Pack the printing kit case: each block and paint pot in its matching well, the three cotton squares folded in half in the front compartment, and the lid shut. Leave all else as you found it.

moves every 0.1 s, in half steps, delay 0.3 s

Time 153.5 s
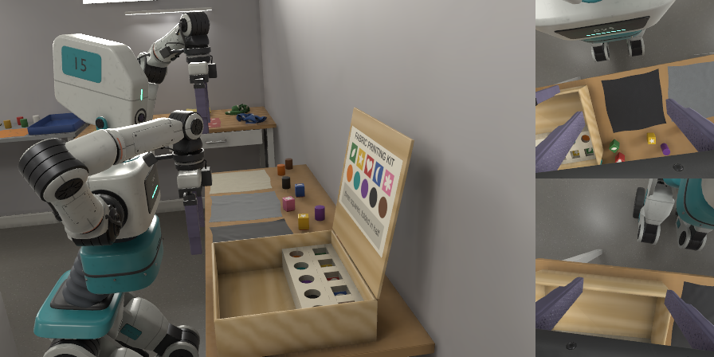C519 R452619492500600500491500600128e408555431 L453569560500600500492500600128e408532613

hold
B500500502
B500500509
B500500518
B500500526
B500500534
B500500542
R502500502 L500500502 B500500549
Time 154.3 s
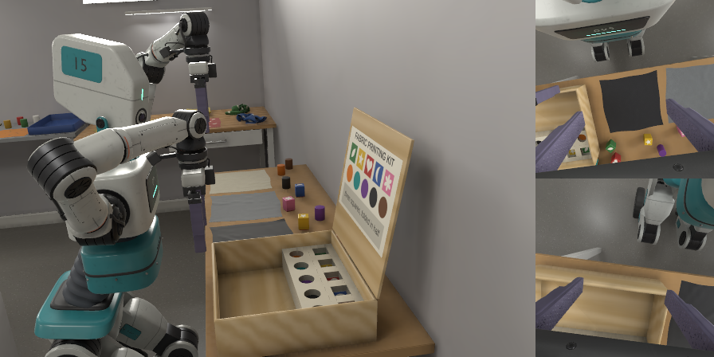C519 R455619496500600500486500599128e413555433 L452569564500600500487500599128e404532614

B500500556
B500500562
B500500567
B500500571
B500500575
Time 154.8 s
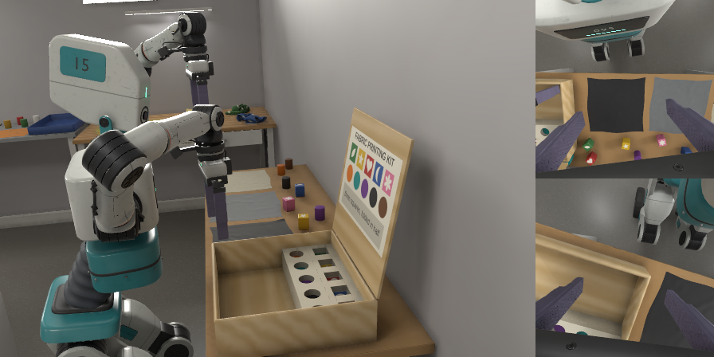C519 R464619512500600500467500594128e435554443 L447569579500600500467500594128e391532618

B500500578
B500500580
B500500580
B500500580
B500500579
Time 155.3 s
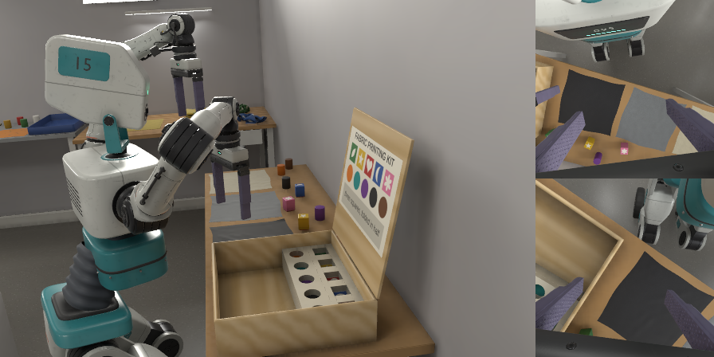C519 R470619539500600500441500581128e463554464 L435569598500600500441500581128e369532619

B500500576
B500500573
B500500570
B500500566
B500500560
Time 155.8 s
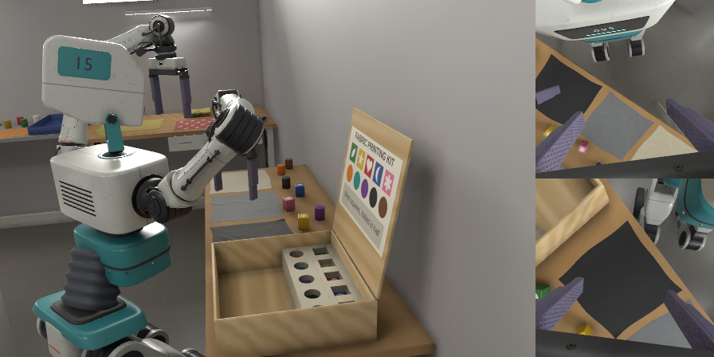C519 R469619564500600500421500562128e481554487 L419569611500600500422500562128e352532615

B500500553
B500500546
B500500539
B500500531
R500500498 B500500523
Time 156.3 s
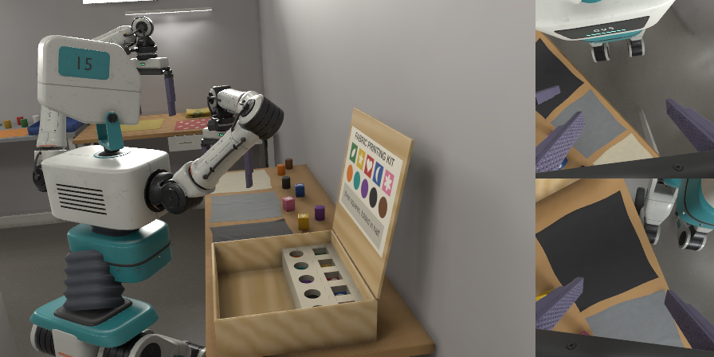C519 R463619585500600500409500542128e493554514 L403569619500600500409500542128e337532607

B500500515
hold
L502500500 B507500501
B520500500
L502502504 B535500500
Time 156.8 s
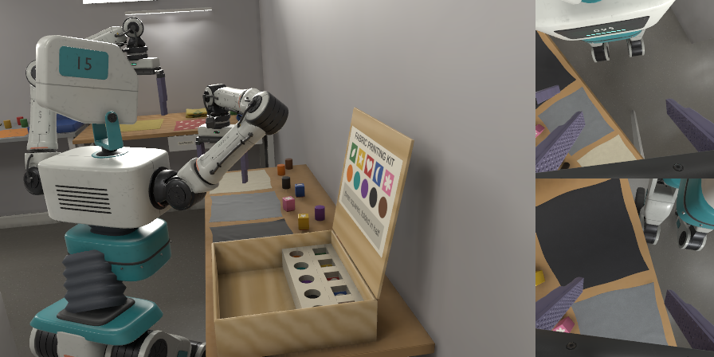C519 R459619592500600500406500533128e496554527 L396569621500600500406500533128e330532602

R502502504 B546500499
B554500499
B557500500
B556500500
B549500500
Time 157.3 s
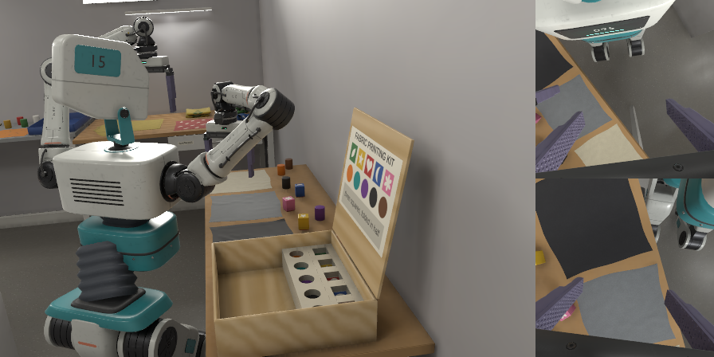C519 R465619611500600500406500533128e502555545 L403569640500600501406500534128e337532621

B539500500
B526500500
B512500500
hold
hold
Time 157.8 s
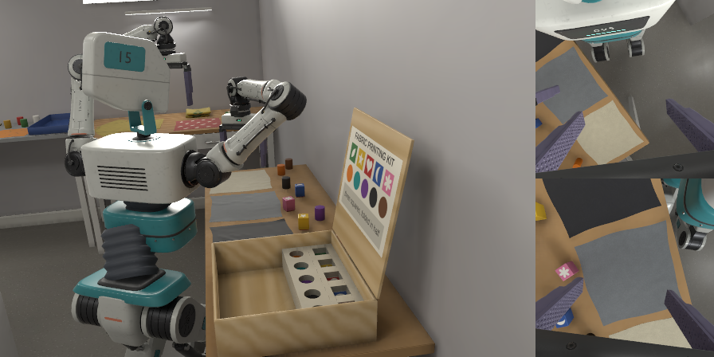C519 R474619635500600500406500533128e511555569 L412569664500600500406500534128e345532644

hold
hold
hold
hold
hold
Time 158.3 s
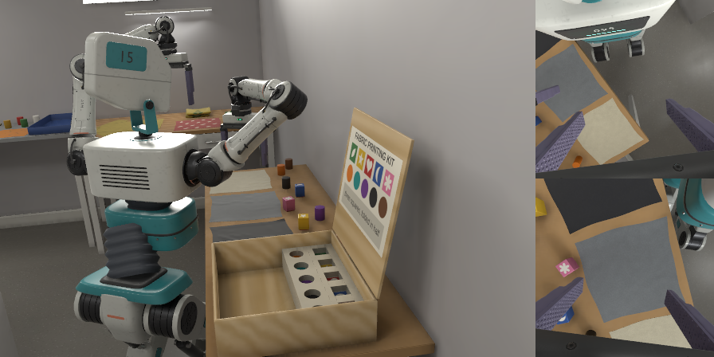C519 R474619634500600500406500533128e511555569 L412569663500600500406500534128e345532644

R502500500500502500500
R506498501502508500500
R512496503504514502500
R516494504506520503500
R522492504508526503500
R526492503508530505500e505516470
R530492503509536507500e505518468
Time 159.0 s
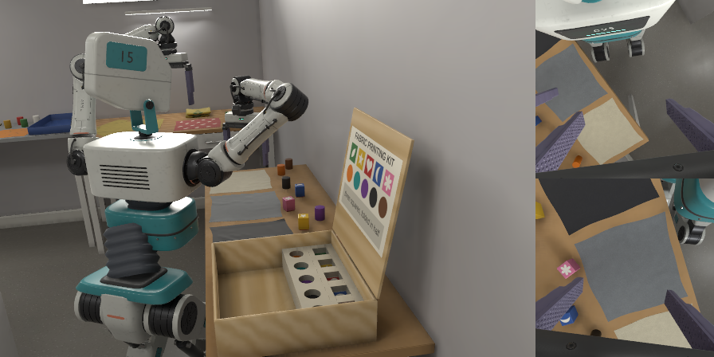C519 R476619635499600502409498541128e511556568 L412569664500600500406500534128e345532644

R532492505509542507500e507522467
R536492504511546509500e509530467
R538494504511548513500e512538465
R538494504510550517500e513542467
R538496506510554519500e513546469
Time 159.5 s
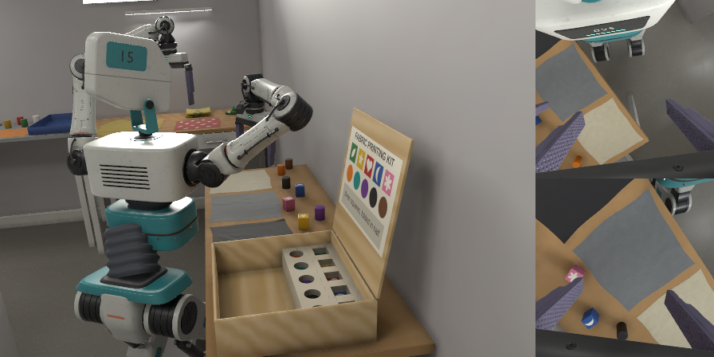C519 R483616636495599512428488569128e513561560 L412569664500600500406500534128e345531644

R538500506510556521500
R535504508508556523500
R533508511505556527500
R527510515503556528500e517556490
R522514520501554530500e520558502
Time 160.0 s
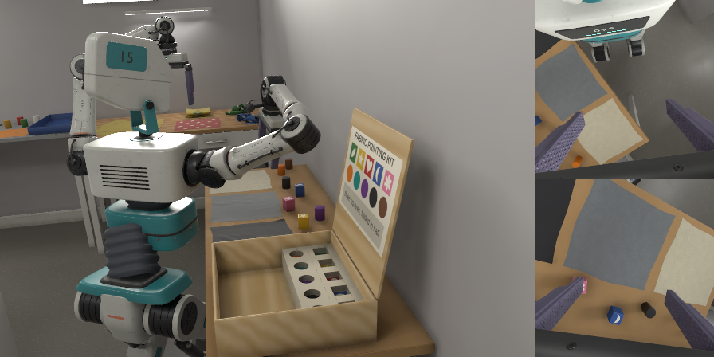C519 R495616638486595528480469593128e518578550 L412569664500600500406500534128e345532644

R517516526499554532500e521560510
R511516531497552534500e522560520
R503516534495548534500e521556528
R496516540493544531500e522548538
R489516545489542529500e519544548
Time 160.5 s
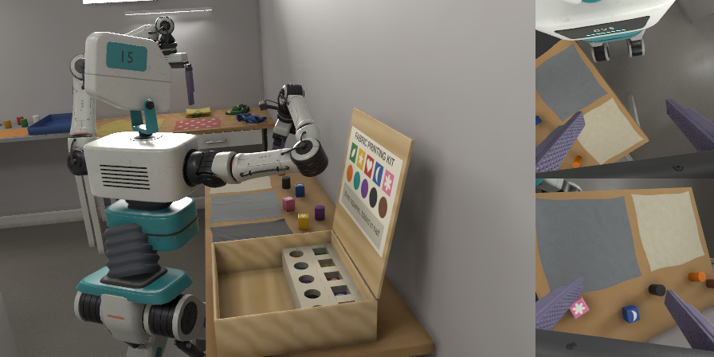C519 R500619643476589539534470589128e523591550 L412569664500600500406500534128e345532644

R485514549487540527500e519536554
R481512552485540525500e516524558 Le498498500
R475506552484538522500e512512562 Le500502500
R470502555482540518500e511502569 Le502504500
R472502553483536512500e507492567 Le502502500
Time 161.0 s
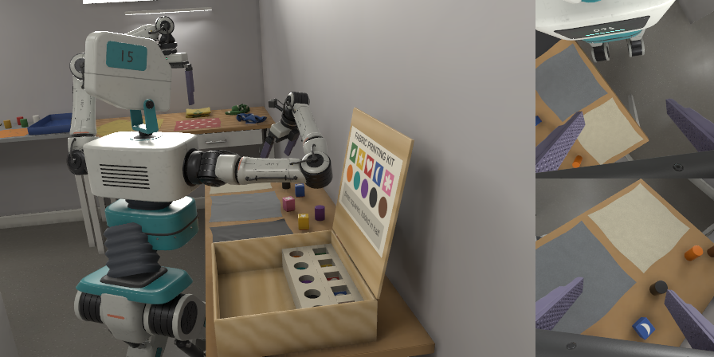C519 R498623655467585542572494569128e528604562 L412569664500600500406500534128e345531644

R473500550485534509500e502484562
R475496546485536507500e500476558 Le498498500
R478496542486536503500e497468554
R480494538488534499500e493460552
R486490537490536495500e491458545
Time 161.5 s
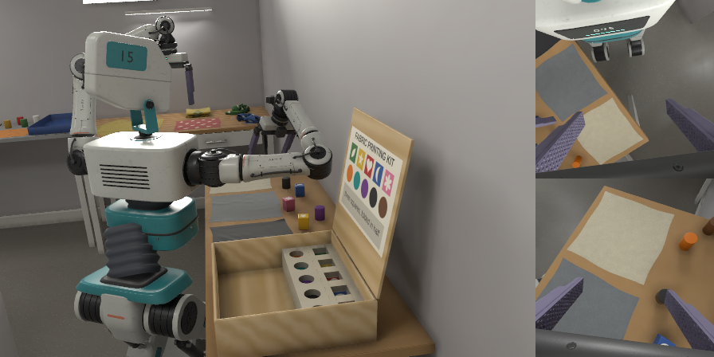C519 R491624669470587539591514540128e531604580 L412569664500600500406500534128e345531644

R491488531493536493500e488454541
R495488528495534491500e487454533
R501486526497534492500e485454529
R506484523499532492500e484454522
R508484519501530490500e482456518
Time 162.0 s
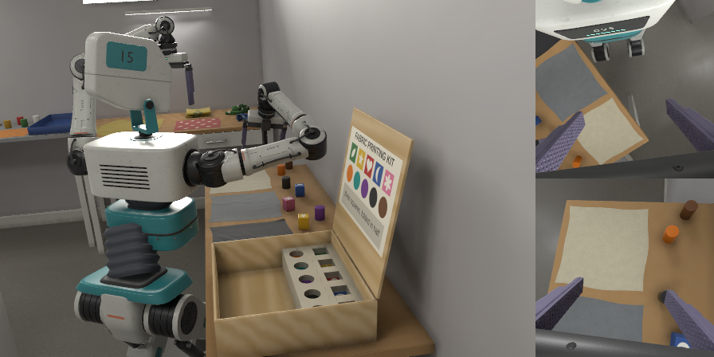C519 R487621679486592537599513505128e529593594 L412569664500600500406500534128e345531644

R509484515501528490500e482458514
R511482513503524492500e483462512
R511484511503522492500e485466507
R511486509503518492500e487474507
R509488507503514494500e489480505
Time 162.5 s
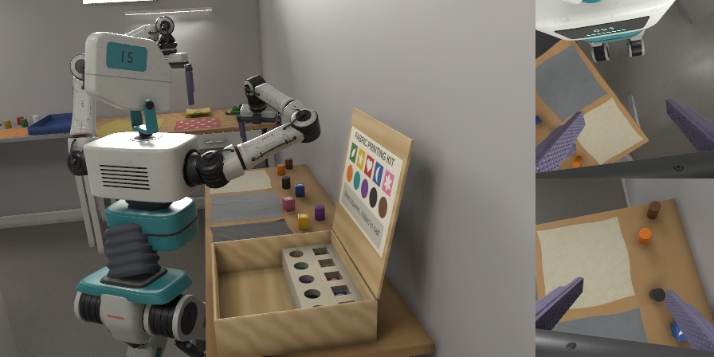C519 R488617685505592538597504476128e524580600 L412569664500600500406500534128e346532644

R506492505502512496500e492484501
R504494502502508498500
hold
hold
R500500500
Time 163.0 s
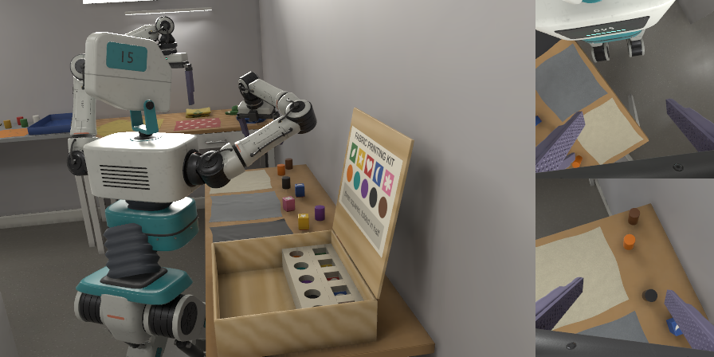C519 R491614687516591539592500461128e521573601 L412569664500600500406500534128e346532644

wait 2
R507508515502500498495
R513516529502500498488
R520524544
R525530553502500498478
R528534563504500498500
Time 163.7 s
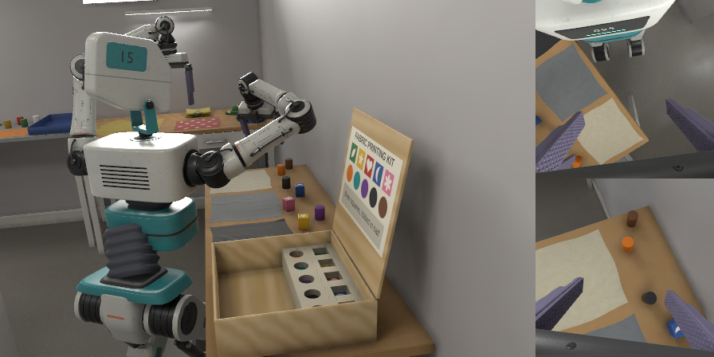C519 R492615690517590540592500461128e521574603 L412569664500600500406500534128e346532644

R529538569504500498490
R533540572504500498500e490512535
R533540572504500498490
R533540572506500497500
R533540574506500497490
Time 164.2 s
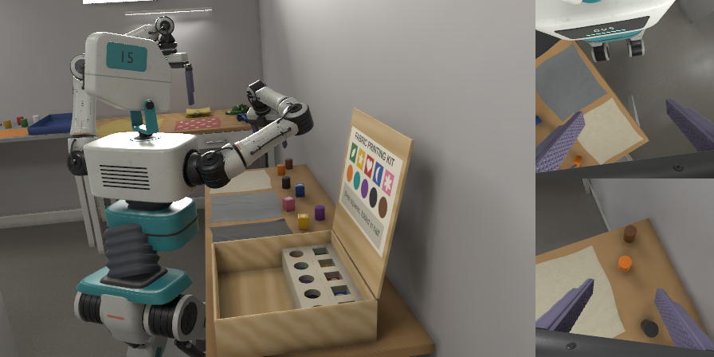C519 R499624706517590541592500461096e519577610 L412569664500600501406500534128e346532644

R533540574
R531538571504500498492
R528534563506500499500
R525528555506500499496
R519522546
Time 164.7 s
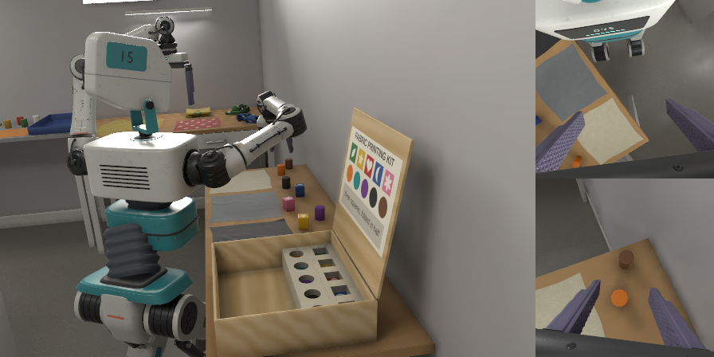C519 R509636728519588544592500461068e514583625 L412569664500600501406500534128e345532644

R514518536502500498500
R508510519
hold
hold
hold
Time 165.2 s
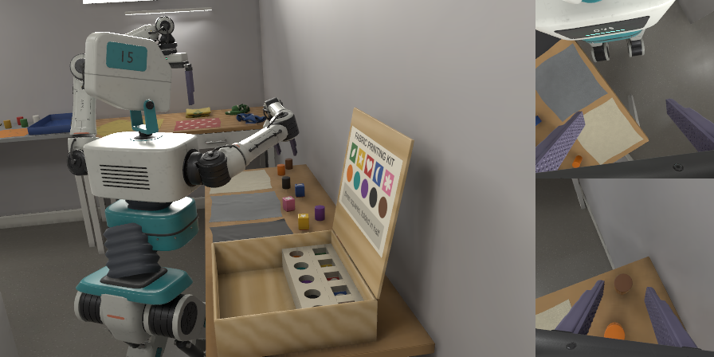C519 R514642739520587546592500461064e509588633 L412569664500600500406500534128e345532644

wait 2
R502508504500500500497
R503520508500500500494
R503530512
R503536514
R505538515500500500496
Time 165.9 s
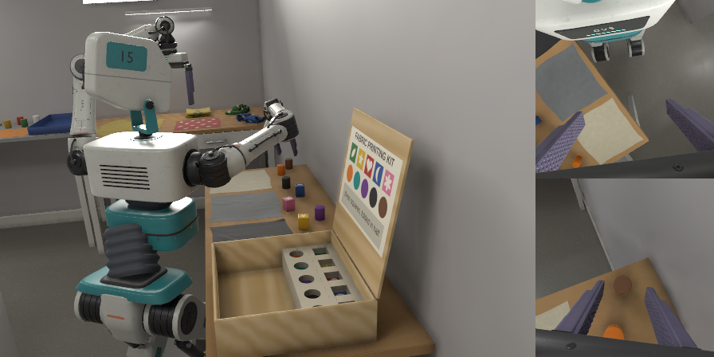C519 R514643739520586546592500461064e509588633 L412569664500600500406500534128e345532644

R505536515
R503530512
R503522508
R502512504
hold
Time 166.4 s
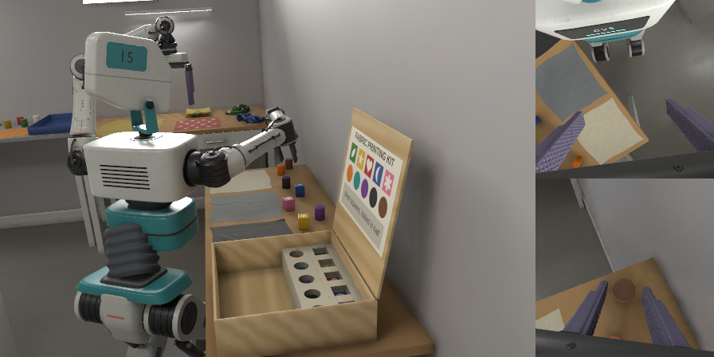C519 R515652743520587546592500461054e507593637 L412569664500600500406500534128e345532644

R500500500500500500497
R500500500500500500494
hold
hold
R500500500500500500494
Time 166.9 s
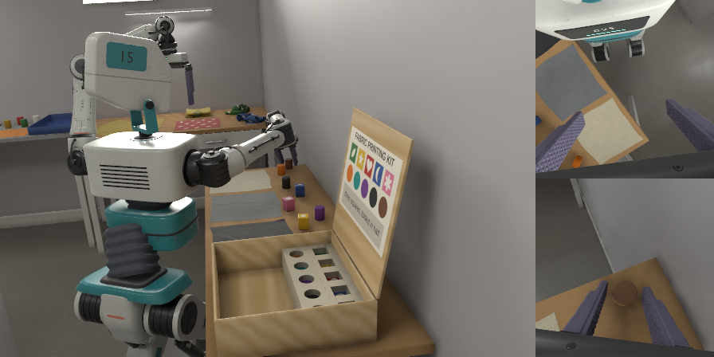C519 R516655744520587546592500461054e506595638 L412569664500600500406500534128e345532644

hold
R500500500500500500494
hold
R500500500500500500494
hold
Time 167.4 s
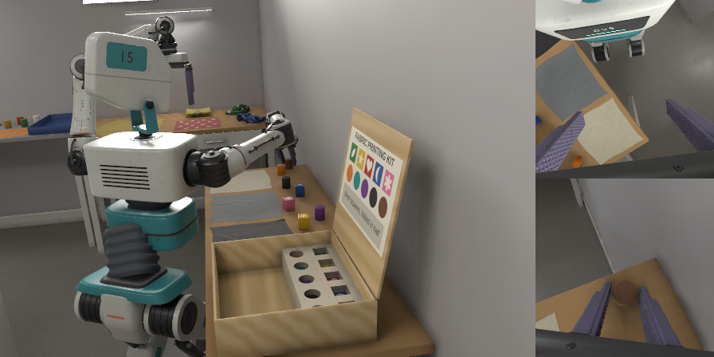C519 R516655744520587546592500461036e506595638 L412569664500600500406500534128e345532644

R500500500500500500494
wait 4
R500484498 L477506512500486500500e476504516
R498468496 L453510525500474500500e450510533
R495454493 L442512532500470500500e444512533
R495446489 L445512531500468500500e448508519
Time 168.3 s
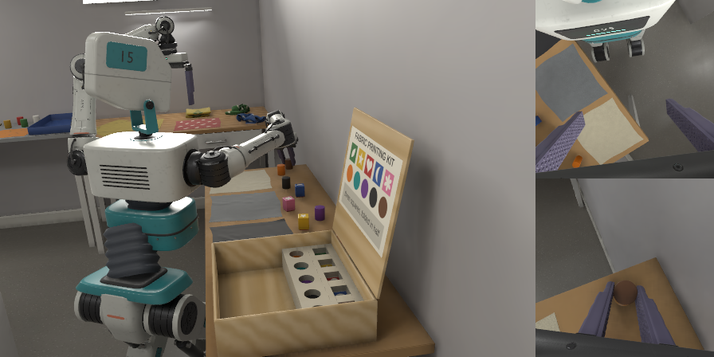C519 R516655744520587546592500461033e506595638 L411569664500600501405500532128e345532644

R494440479500502502500 L447512529500468500500e450512519
R491434469500504502500e513458475 L445512529500470500500e452514519
R490436459500506500500 L445512531500470502500
R489440451500508500500 L445512529500468502500e457514512
R486448444500506500500 L447512529500468500500e454518515
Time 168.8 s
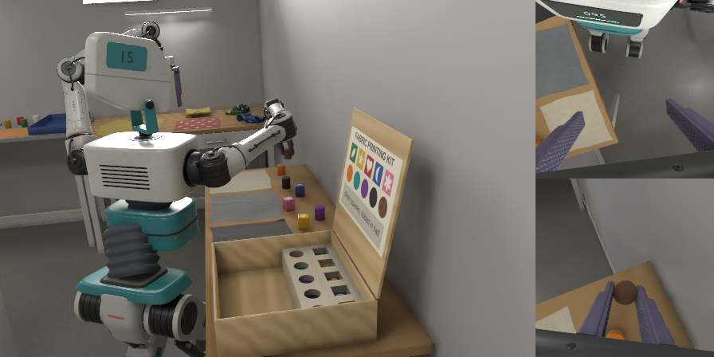C519 R514641740520586546592500460033e507589635 L396573672500600501400500503128e331534651

R484454438498506502500 L447512531500470500500
R483464432498508502500 L447512529500470500500
R483472430498508500500 L447512529500470502500e459518508
R481480428500508500500 L445512531500468502500e460524514
R481484426498510502500 L445512531500468500500
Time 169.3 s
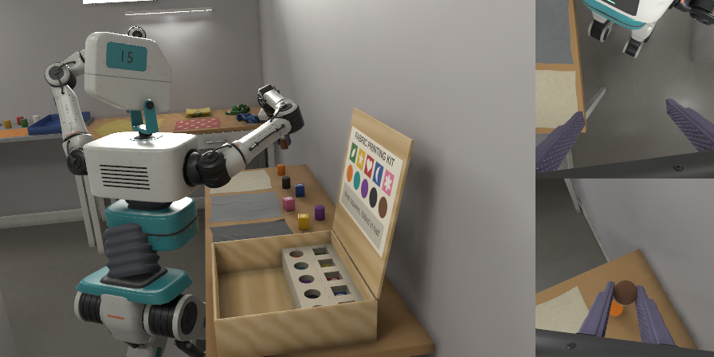C519 R510626725523586545589500454033e513579624 L381576681500600500404500473128e318539655

R482488424498510502500 L447512529502470500500
R480488422498508500500 L447512529502470502500
R480490422498508500500 L447512529500470502500e467526513
R482492424498510502500 L445512531500470500500e467526509
R482494424498510502500 L445512531500468500500e470518495
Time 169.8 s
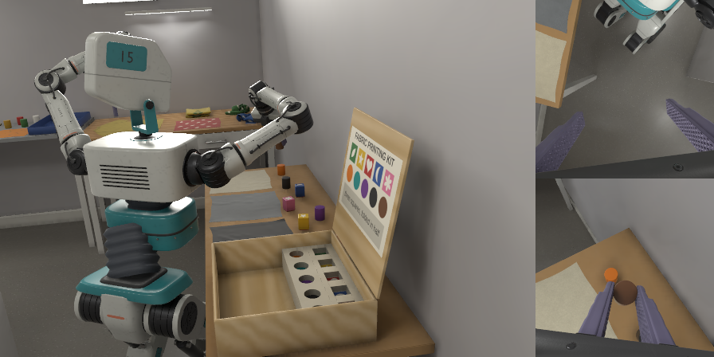C519 R505621704527586543585500447033e519576610 L366579689500600500416500446128e307545657

R480494424498508500500 L445512529500468502500e475512489
R479494426500508500500 L447512529500470502500e477510490
R481496430498508502500 L447512531500470500500e479510490
R484498436498506502500 L447512531502468500500e479510490
R488500444498506500500 L445512529502468502500e483510490
